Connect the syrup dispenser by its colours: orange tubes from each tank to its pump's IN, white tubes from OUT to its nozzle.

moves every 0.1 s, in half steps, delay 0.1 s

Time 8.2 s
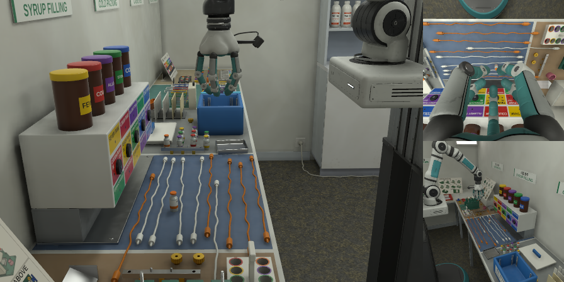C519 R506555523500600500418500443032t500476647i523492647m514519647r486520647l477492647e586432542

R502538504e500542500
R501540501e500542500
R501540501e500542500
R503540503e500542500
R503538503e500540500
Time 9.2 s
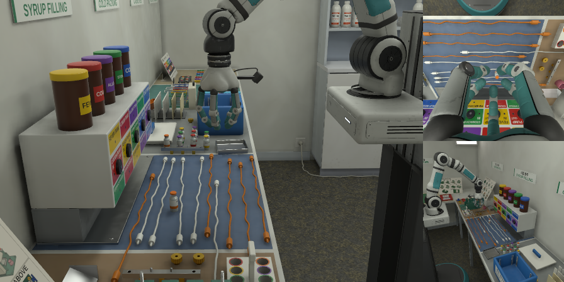C519 R506579523500600500418500443032t500476647i523492647m514519647r486520647l477492647e586457542

R501536501e503540500
R503526503e507538501
R503514503e507526501
hold
hold
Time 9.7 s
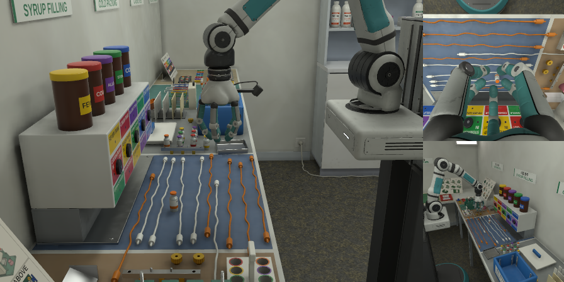C519 R506585523500600500418500443032t500476647i523492647m514519647r486520647l477492647e588465542

hold
hold
hold
R480518501t500498500i502500500m501502500r499501500l498500500
R455540496t500495500i505499500m503504500r497504500l495499500
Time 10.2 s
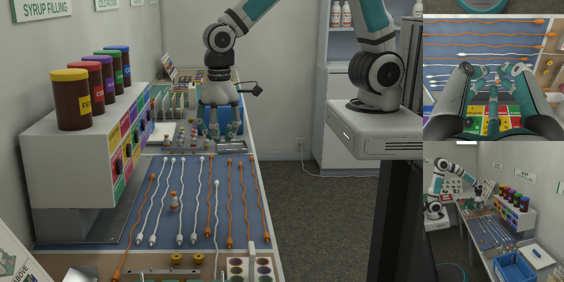C519 R504586523500600500418500443033t500475647i523492647m514520647r486520647l477492647e585466542

R430562493
R413576491i503499500l497499500
R408584491
R412582492500500503500
R435566494
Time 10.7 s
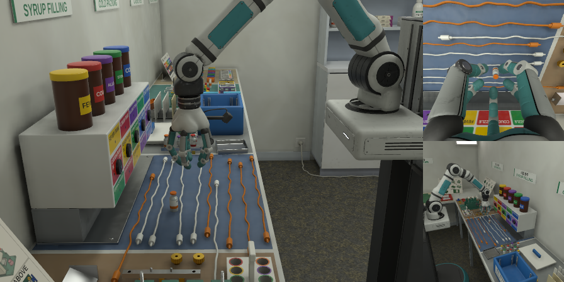C519 R484605520501600500418501443042t500471647i527491647m517523647r483523647l473491647e564477537

R460548496
R482524499
R496506502499500501500
hold
hold
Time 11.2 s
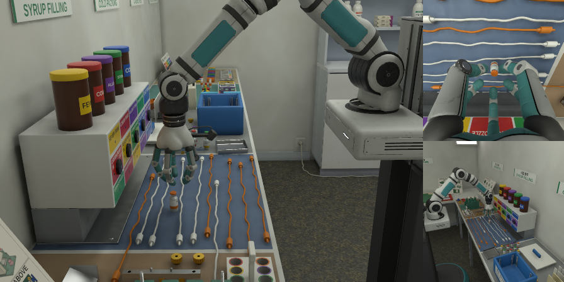C519 R476614519500600500418500443042t500471647i527491647m517523647r483523647l473491647e553486536

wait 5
R501496501
hold
hold
hold
R497510500
R490520499
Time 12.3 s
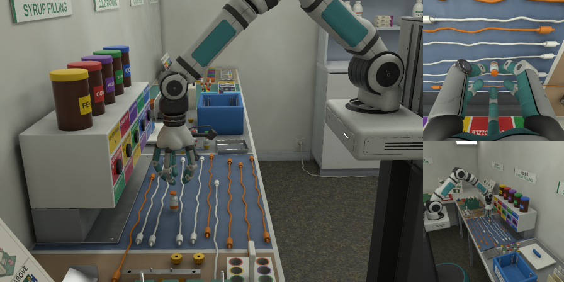C519 R476614519500600500418500443042t500471647i527491647m517523647r483523647l473491647e553487535

R484524499
R486524501
R494532500
R501542501
R501546501
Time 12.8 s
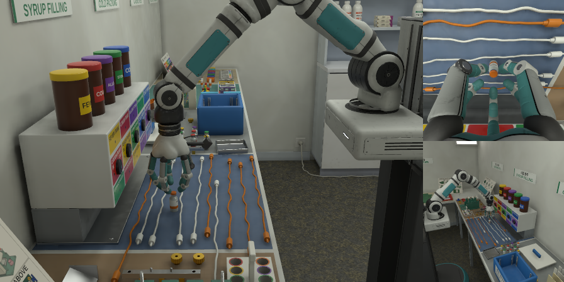C519 R473622519500600500418500443042t500471647i527491647m517523647r483523647l473491647e548493534

R501542501t500502500i498500500m499498500r501499500l502500500
R501530501t500501500m499499500
R503518503t500505498i494502498m496495498r504495498l506502498
R503508503t500502500i498501500m499499500r501499500l502501500
Rt500501500i499500500m499499500l501500500
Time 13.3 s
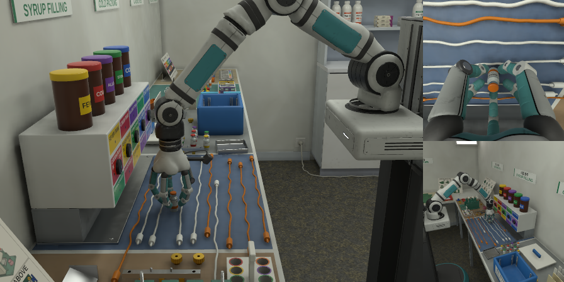C519 R473631519500600500418500443036t500474646i524492646m515521646r485521646l476492646e545497534

Rt500503499i496501498m497496498r502497498l504501498
Rt500501500i499500500m500499500r500500501l501500500
Rt500504501i496501501m498497501r502497501l504501501
Rt500503501i498501501l502501501
Rt500504500i496501500m498497500r503496500l504501500
